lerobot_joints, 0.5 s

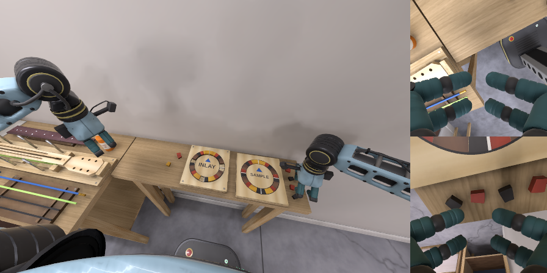R joints 85 69 -101 119 75 -88 65, 392 -312 30, -4 -21 -98, 98 -22 0, 28, tips 19 -22 109, 19 22 109, -19 22 109, -19 -22 109. L joints 106 95 -88 129 -80 105 -84, 331 369 201, 0 0 -100, -49 -87 0, 13, tips 19 15 109, 19 -15 109, -19 -15 109, -19 15 109. Torso joints 728. Base. Camera 130 14 546, 65 11 -75, 17 -98 0
{"right_j1.pos": 84.5, "right_j2.pos": 68.6, "right_j3.pos": -100.9, "right_j4.pos": 119.1, "right_j5.pos": 74.8, "right_j6.pos": -87.9, "right_j7.pos": 65.2, "right_grip.pos": 25, "right_thumb_x.pos": 18.6, "right_thumb_y.pos": -22.3, "right_thumb_z.pos": 108.9, "right_index_x.pos": 18.6, "right_index_y.pos": 21.6, "right_index_z.pos": 108.8, "right_middle_x.pos": -18.6, "right_middle_y.pos": 21.6, "right_middle_z.pos": 109.0, "right_ring_x.pos": -18.6, "right_ring_y.pos": -22.1, "right_ring_z.pos": 109.0, "left_j1.pos": 105.8, "left_j2.pos": 95.2, "left_j3.pos": -87.6, "left_j4.pos": 128.7, "left_j5.pos": -79.7, "left_j6.pos": 105.2, "left_j7.pos": -84.3, "left_grip.pos": 12, "left_thumb_x.pos": 18.5, "left_thumb_y.pos": 14.9, "left_thumb_z.pos": 109.0, "left_index_x.pos": 18.6, "left_index_y.pos": -14.7, "left_index_z.pos": 109.4, "left_middle_x.pos": -18.6, "left_middle_y.pos": -15.4, "left_middle_z.pos": 109.1, "left_ring_x.pos": -18.6, "left_ring_y.pos": 15.1, "left_ring_z.pos": 109.2, "t1.pos": 728.3, "forward.pos": 0.0, "left.pos": 0.0, "turn_left.pos": 0.0}

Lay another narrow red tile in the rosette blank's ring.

{"right_j1.pos": 83.2, "right_j2.pos": 67.2, "right_j3.pos": -103.4, "right_j4.pos": 117.6, "right_j5.pos": 72.9, "right_j6.pos": -84.9, "right_j7.pos": 66.0, "right_grip.pos": 16, "right_thumb_x.pos": 18.6, "right_thumb_y.pos": -17.3, "right_thumb_z.pos": 108.9, "right_index_x.pos": 18.6, "right_index_y.pos": 16.6, "right_index_z.pos": 108.8, "right_middle_x.pos": -18.6, "right_middle_y.pos": 16.6, "right_middle_z.pos": 109.0, "right_ring_x.pos": -18.6, "right_ring_y.pos": -17.1, "right_ring_z.pos": 109.0, "left_j1.pos": 105.8, "left_j2.pos": 95.2, "left_j3.pos": -87.7, "left_j4.pos": 128.8, "left_j5.pos": -79.7, "left_j6.pos": 105.2, "left_j7.pos": -84.2, "left_grip.pos": 12, "left_thumb_x.pos": 18.5, "left_thumb_y.pos": 14.3, "left_thumb_z.pos": 108.8, "left_index_x.pos": 18.6, "left_index_y.pos": -14.2, "left_index_z.pos": 108.9, "left_middle_x.pos": -18.6, "left_middle_y.pos": -14.8, "left_middle_z.pos": 109.2, "left_ring_x.pos": -18.6, "left_ring_y.pos": 14.4, "left_ring_z.pos": 109.3, "t1.pos": 729.1, "forward.pos": -0.1, "left.pos": -0.1, "turn_left.pos": 0.0}
